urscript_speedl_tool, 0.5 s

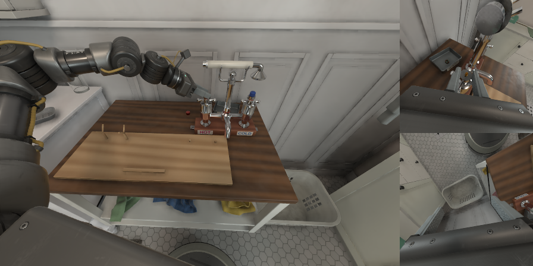R 462 187 224, 0 100 0, -96 0 27, 110. L 24 273 506, 81 54 23, 28 0 -96, 26. Base. Head 16 44. Camera 459, 0 70 72, 100 0 0

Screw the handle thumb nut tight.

speedl(in_tool([-0.001, 0.001, 0.001, 0.00, 0.00, 0.00]), a=5) # right
rq_move(0) # right
speedl(in_tool([-0.002, -0.004, 0.000, -1.43, -0.01, 0.90]), a=5) # left
rq_move(232) # left
set_base([0.000, 0.000, -0.002])
set_head([0.00, 0.00])
